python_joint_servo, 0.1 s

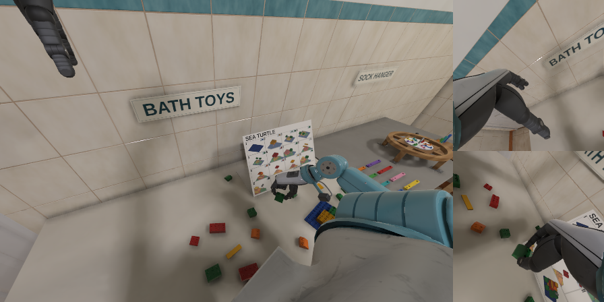R joints -45 39 47 123 76 -64 -33, 257 -454 124, 1 0 -100, 93 37 1, 14, tips 16 28 124, 16 69 125, 6 45 63. L joints 122 -5 -57 62 64 -114 58, 472 -32 598, 0 0 -100, -100 0 0, 96, tips 15 12 123, 21 -106 124, 4 -106 125. Torso joints 384. Base. Camera 110 -55 633, 61 -50 -62, -63 -77 0
right.servo_j([-0.779, 0.676, 0.828, 2.154, 1.332, -1.117, -0.571])
right.gripper.move(0.014)
right.move_thumb(0.016, 0.028, 0.124)
right.move_index(0.016, 0.069, 0.125)
right.move_middle(0.006, 0.045, 0.063)
left.servo_j([2.128, -0.085, -0.997, 1.080, 1.120, -1.989, 1.021])
left.gripper.move(0.096)
left.move_thumb(0.015, 0.012, 0.123)
left.move_index(0.021, -0.106, 0.124)
left.move_middle(0.004, -0.106, 0.125)
torso.move(0.384)
base.move(0.000, 0.000, 0.000)

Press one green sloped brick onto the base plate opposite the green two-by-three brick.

right.servo_j([-0.874, 0.482, 0.987, 2.165, 1.359, -1.147, -0.662])
right.gripper.move(0.000)
right.move_thumb(0.016, 0.041, 0.121)
right.move_index(0.017, 0.055, 0.121)
left.servo_j([2.125, -0.083, -0.998, 1.086, 1.120, -1.989, 1.024])
torso.move(0.385)
